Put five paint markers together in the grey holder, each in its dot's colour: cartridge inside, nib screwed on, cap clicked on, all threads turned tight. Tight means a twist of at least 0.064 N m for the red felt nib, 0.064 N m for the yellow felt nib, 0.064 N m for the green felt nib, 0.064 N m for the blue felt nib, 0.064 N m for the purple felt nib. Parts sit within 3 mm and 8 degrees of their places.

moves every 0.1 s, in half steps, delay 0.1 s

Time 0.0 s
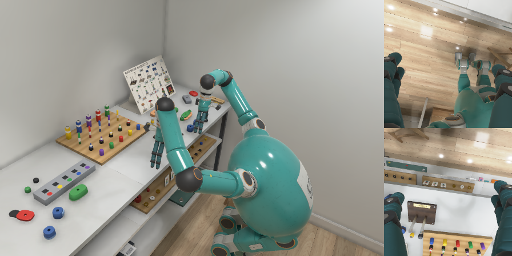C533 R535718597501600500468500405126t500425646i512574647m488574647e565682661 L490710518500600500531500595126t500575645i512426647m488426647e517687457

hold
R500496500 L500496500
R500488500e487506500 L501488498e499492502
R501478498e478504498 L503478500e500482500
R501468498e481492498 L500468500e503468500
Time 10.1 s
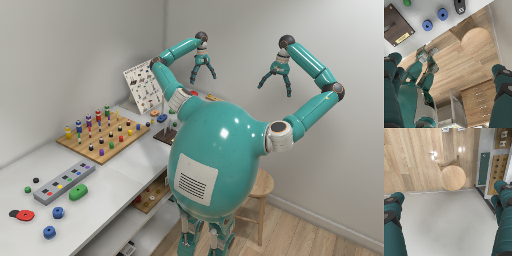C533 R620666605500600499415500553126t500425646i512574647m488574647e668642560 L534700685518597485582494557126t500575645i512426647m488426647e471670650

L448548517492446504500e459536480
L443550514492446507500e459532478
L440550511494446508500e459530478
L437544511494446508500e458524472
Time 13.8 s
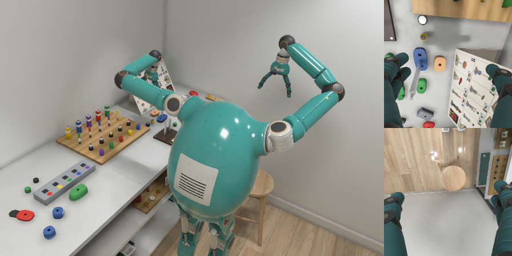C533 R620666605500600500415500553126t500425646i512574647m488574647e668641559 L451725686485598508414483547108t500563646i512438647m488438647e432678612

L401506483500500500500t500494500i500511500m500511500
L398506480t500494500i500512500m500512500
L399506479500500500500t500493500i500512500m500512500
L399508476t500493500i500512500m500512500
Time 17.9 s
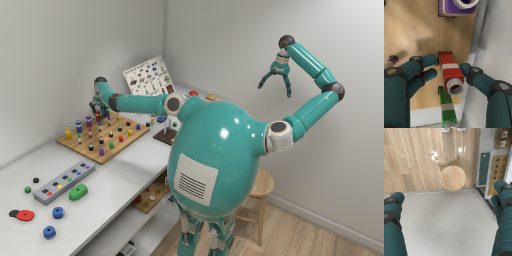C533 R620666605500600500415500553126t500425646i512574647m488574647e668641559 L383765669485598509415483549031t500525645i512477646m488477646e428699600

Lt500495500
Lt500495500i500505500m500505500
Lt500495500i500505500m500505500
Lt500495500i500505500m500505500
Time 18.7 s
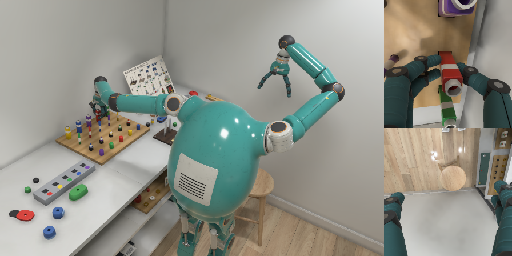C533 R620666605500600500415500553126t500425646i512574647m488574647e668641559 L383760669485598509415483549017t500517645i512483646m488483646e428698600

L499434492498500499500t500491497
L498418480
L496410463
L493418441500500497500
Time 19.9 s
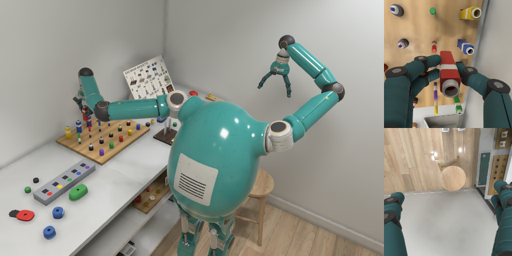C533 R620666605500600499415500553126t500425646i512574647m488574647e668641559 L376735621488599508414485549017t500517645i512483646m488483646e423689555

L485508394e520514427
L485508394497500498500e525532436
L485510394e526528442
L485512394500500497500
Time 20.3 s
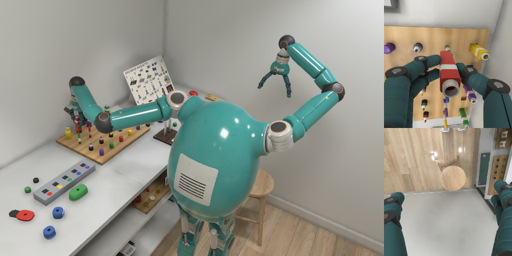C533 R620666605500600500415500553126t500425646i512574647m488574647e668641559 L373737598489599507414487550017t500517645i512483646m488483646e428694540

L483510392500500497500
L485510394
L485510394498500499500
L484510395e527512463
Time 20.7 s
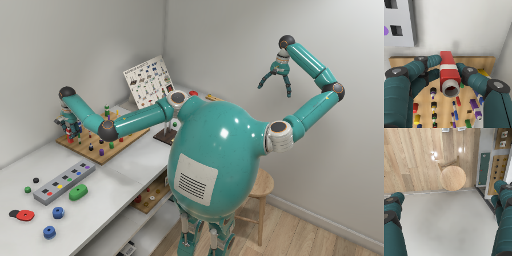C533 R620666605500600499415500553126t500425646i512574647m488574647e668641559 L370739574490599506414489550017t500517645i512483646m488483646e435693527

L484510395498500499500e526524474
L485514394e521512473
L485514394498500499500e520496472
L485514394498500499500e516492477
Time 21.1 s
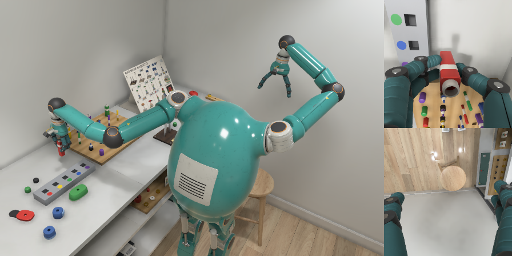C533 R620666605500600500415500553126t500425646i512574647m488574647e668641559 L367742550492600506414490550017t500517645i512483646m488483646e440696521

L484514395498500499500e511490483
L484518395e507490488
L485520396498500499500e502490494
L484526401
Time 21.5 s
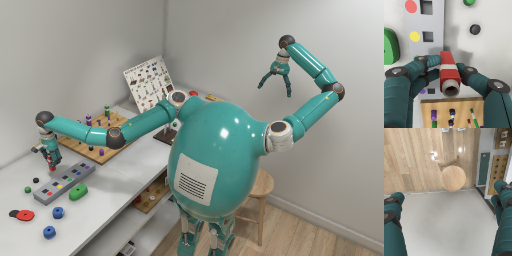C533 R620666605500600499415500553126t500425646i512574647m488574647e668641559 L364745526493600505414492550017t500517645i512483646m488483646e441694518

L487530410
L490530436
L494528462
L497518485
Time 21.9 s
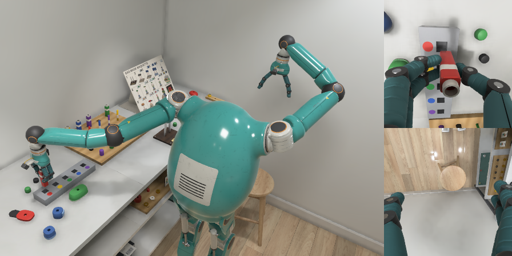C533 R620666605500600500415500553126t500425646i512574647m488574647e668641559 L362752511493600505414492550017t500517645i512483646m488483646e439692521

hold
hold
L502512497
L505522494499498502500
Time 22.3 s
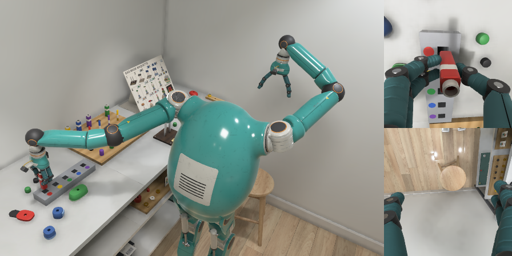C533 R620666605500600499415500553126t500425646i512574647m488574647e668641559 L362753511493600504414492550017t500517645i512483646m488483646e439693521

L504516495
L501504498499500502500
hold
hold
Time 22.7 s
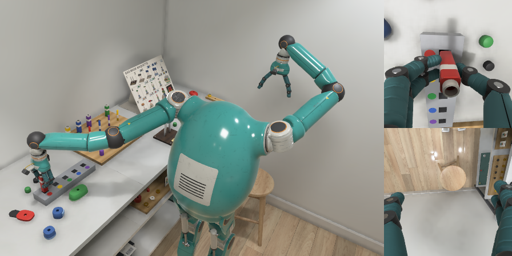C533 R620666605500600500415500553126t500425646i512574647m488574647e668641559 L362756510492600503414491550017t500517645i512483646m488483646e440695520

L500500500
L502502501501502498500
L502504501
L500506500500500500500
L500510500
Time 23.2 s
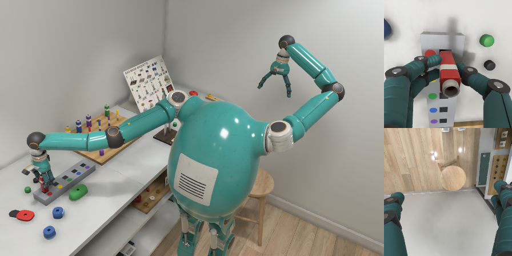C533 R620666605500600500415500553126t500425646i512574647m488574647e668641559 L362756510493600504414492551017t500517645i512483646m488483646e440695520

L500514500
L500518500
L500520500
L500522500
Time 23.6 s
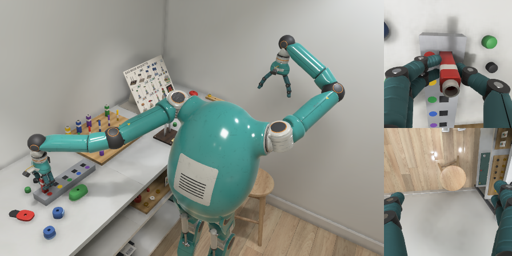C533 R620666605500600500415500553126t500425646i512574647m488574647e668641559 L362760510493600504414492550017t500517645i512483646m488483646e440696521

L500520500
L500514500
L500510500
hold
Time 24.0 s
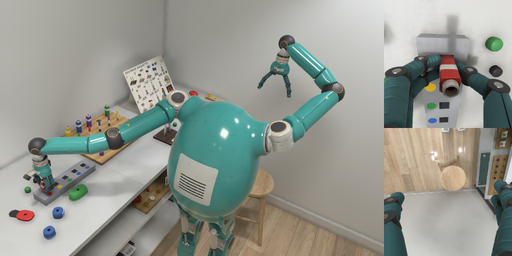C533 R620666605500600500415500553126t500425646i512574647m488574647e668641559 L362763510493600504414492550017t500517645i512483646m488483646e440698522

hold
L500500500t500494498i500507498m500507498
L500498500t500498499i500502499m500502499
Lt500501500i500499500m500499500
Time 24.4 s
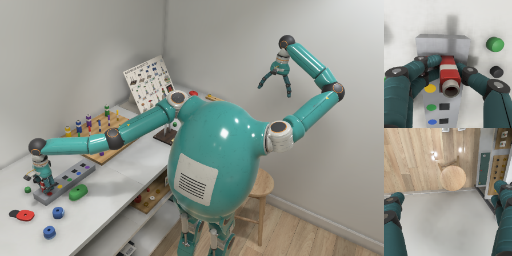C533 R620666605500600500415500553126t500425646i512574647m488574647e668641559 L362764510493600504414492550017t500517645i512483646m488483646e440698522

L500498500t500502500i500498500m500498500
L500490500t500503500i500497500m500496500
L500476500t500504500i500496500m500496500
L500456500t500506500i500495500m500495500e503486490
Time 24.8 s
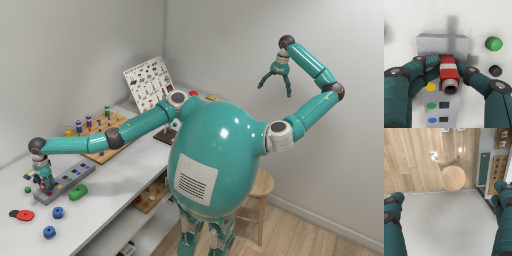C533 R620666605500600500415500553126t500425646i512574647m488574647e668641559 L362760510493600504414492550025t500521645i512479646m488479646e440697521

L500436500e506478487
L500414503i500497500m500497500e505464484
L500398510502500501500e502460488
L498396519t500501500e496472499
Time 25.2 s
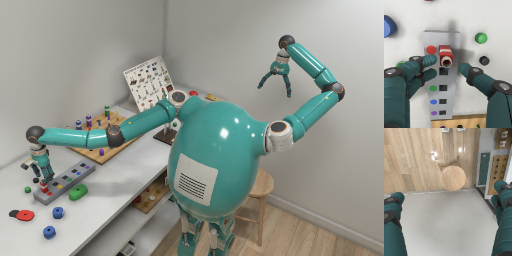C533 R620666605500600500415500553126t500425646i512574647m488574647e668641559 L362743511492600504414491550032t500525645i512476646m488475646e441690518

L499406527e491482508
L497438539e491492511
L496466550502500501500
L495490570
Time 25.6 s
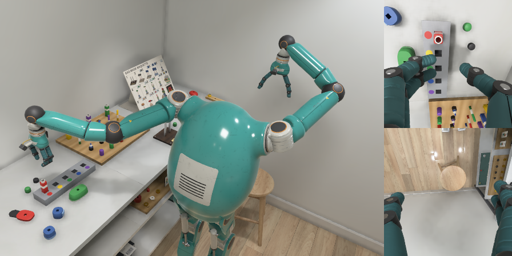C533 R620666605500600500415500553126t500425646i512574647m488574647e668641559 L362728520491599505414490550033t500526645i512475646m488475646e439688519

L493504589
L492510603502500501500
L492510606e481526533
L492510606502500501500e478526541
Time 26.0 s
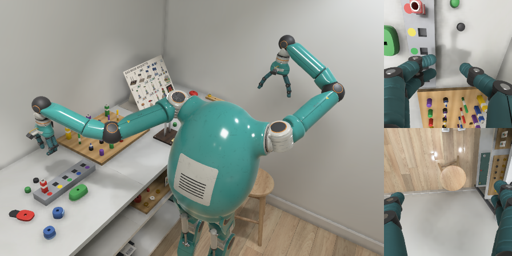C533 R620666605500600500415500553126t500425646i512574647m488574647e668641559 L360729541490599506414488550034t500526645i512475646m488475646e436692525

L492510609e478520544
L491510608500500503500e478514547
L491510608e477512551
L492510609502500501500e476510555
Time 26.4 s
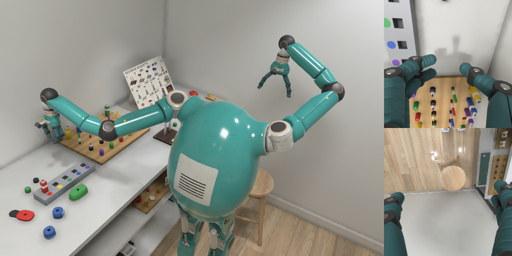C533 R620666605500600499415500553126t500425646i512574647m488574647e668642559 L358732565488599506414487550034t500526645i512475646m488475646e431696535

L492510609503500502500e477508558
L492510606e477506564
L492508606e478502569
L492508609502500501500e480498573
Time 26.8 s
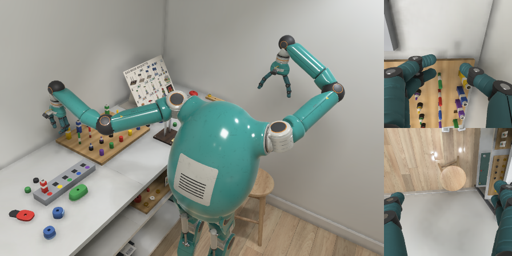C533 R620666605500600500415500553126t500425646i512574647m488574647e668641559 L356734589487599507414485550034t500526645i512475646m488475646e425697550

L491510608e485494577
L492512603500500503500e489496578
L494516595
L494534572502500501500
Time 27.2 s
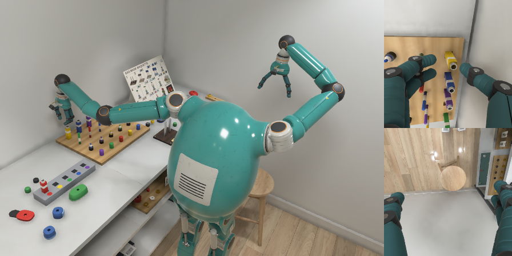C533 R620666605500600500415500553126t500425646i512574647m488574647e668641559 L354737612486599507415484550034t500526645i512475646m488475646e422695567

L495554547
L497556526502500501500
L500546510
L502526501
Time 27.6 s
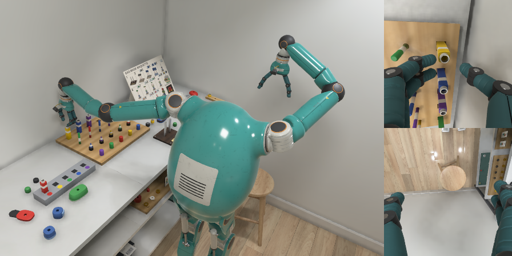C533 R620666605500600500415500553126t500425646i512574647m488574647e668641559 L353748619486599508415484550034t500526645i512475646m488475646e423699573

L500508500
hold
hold
L501516498
